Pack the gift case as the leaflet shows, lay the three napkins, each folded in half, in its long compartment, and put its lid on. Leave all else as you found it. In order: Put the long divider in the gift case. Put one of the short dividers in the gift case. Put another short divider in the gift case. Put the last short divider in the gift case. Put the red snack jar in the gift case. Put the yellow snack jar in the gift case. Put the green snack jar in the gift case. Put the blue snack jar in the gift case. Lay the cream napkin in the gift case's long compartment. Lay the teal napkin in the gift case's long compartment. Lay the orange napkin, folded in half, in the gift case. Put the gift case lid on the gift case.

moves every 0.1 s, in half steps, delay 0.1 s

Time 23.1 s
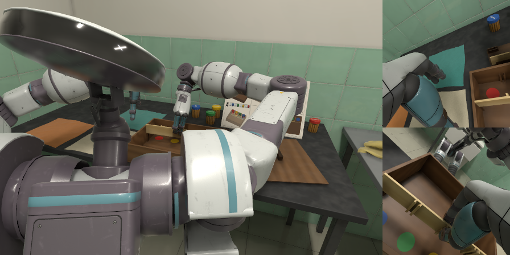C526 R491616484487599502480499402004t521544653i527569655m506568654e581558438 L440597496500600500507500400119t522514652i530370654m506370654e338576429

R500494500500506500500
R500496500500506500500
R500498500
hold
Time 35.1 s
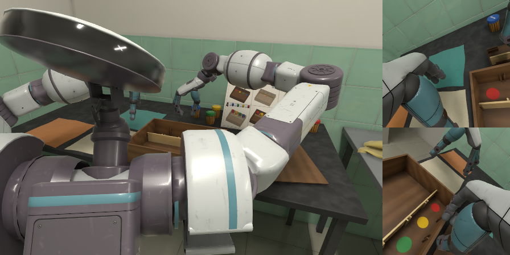C526 R497603505500600499401501515034t521531653i530585655m506585655e597546421 L440597496500600500507500400119t522514652i530370654m506370654e338577429

R498502521502538502500
R498500521502538500500
R497500519500536500500
R497500519500536500500
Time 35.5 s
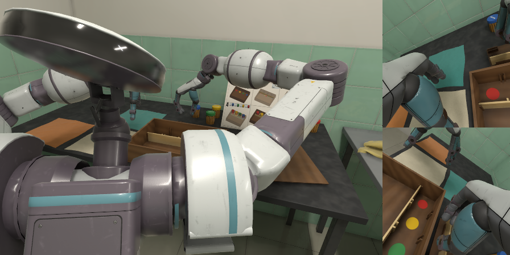C526 R497603510500600500408500540034t521531653i530585655m506585655e598542419 L440597496500600500507500400119t522514652i530370654m506370654e338577429

R498502521502536500500
R496500521502536500500e493474495
R495502519502536500500
R497502519502538500500
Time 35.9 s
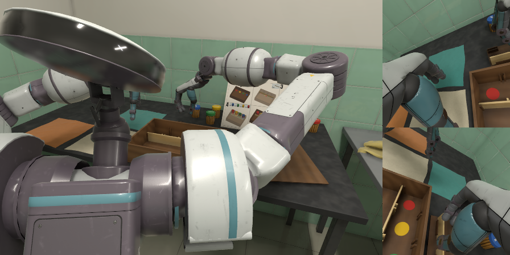C526 R496604514500600499422500562034t521531653i530585655m506585655e596537418 L440597496500600500507500400119t522514652i530370654m506370654e338576429

R495504517502538500500
R491504516500536500500
R490508514500536500500
R490510514502536500500
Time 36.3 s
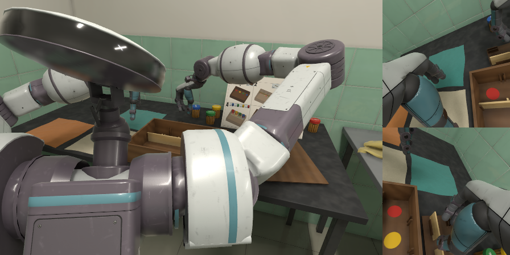C526 R495605517500600499441501581034t521531653i530585655m506585655e592530418 L440597496500600500507500400119t522514652i530370654m506370654e338576429

R488510512502538500500
R488510512502538500500
R488510512502538500500e472486515
R488510512500536500500e481506520
